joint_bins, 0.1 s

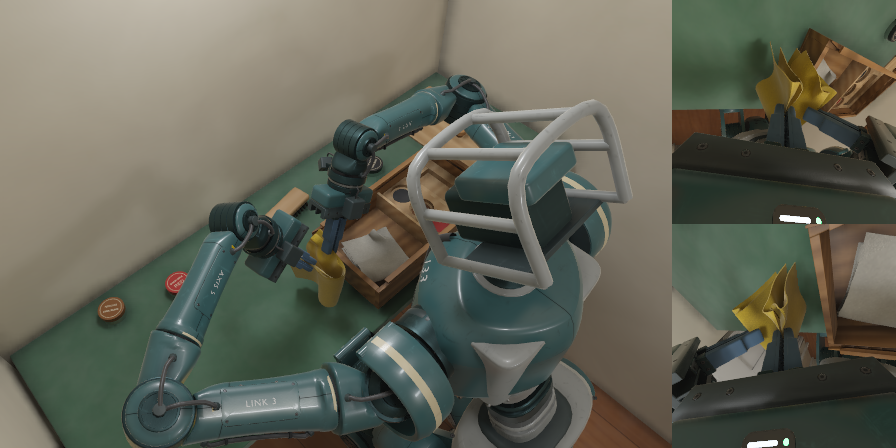R joints 94 19 -75 109 -71 74 -82, 324 81 146, -18 49 -85, -16 -87 -47, 3. L joints 119 60 -103 121 -46 74 -117, 326 136 146, -20 -49 -85, 15 -87 46, 3. Torso joints 264. Base. Camera -132 481 1013, 45 -41 -80, -69 -72 -2

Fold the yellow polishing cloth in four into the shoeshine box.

124 138 128 136 127 127 126 11 129 120 123 130 127 118 131 0 127 128 128 128
